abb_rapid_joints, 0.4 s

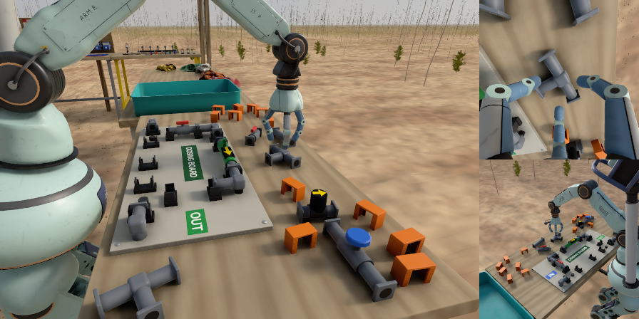R joints 13 38 81 3 52 47, 553 -128 892, 1 1 -100, 48 -88 0, 65, tips 0 -41 146, 35 20 147, -35 20 147. Torso joints 251. Base. Camera 67 -740 1197, 44 79 -43, 87 -49 -1
MoveAbsJ [12.8,38.0,80.5,3.0,52.2,46.9], vmax, fine, tool0;
g_MoveTo 64.6;
Set_thumb [0.0,-40.7,146.3];
Set_index [34.9,19.9,146.6];
Set_middle [-34.5,20.1,146.6];
Set_torso [251.1];
Set_base [0.0,0.0,0.0];

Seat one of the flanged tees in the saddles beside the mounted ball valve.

MoveAbsJ [12.4,40.3,80.4,2.2,50.3,47.7], vmax, fine, tool0;
g_MoveTo 53.5;
Set_thumb [0.0,-35.0,146.3];
Set_index [29.4,17.1,146.6];
Set_middle [-28.5,16.4,146.7];
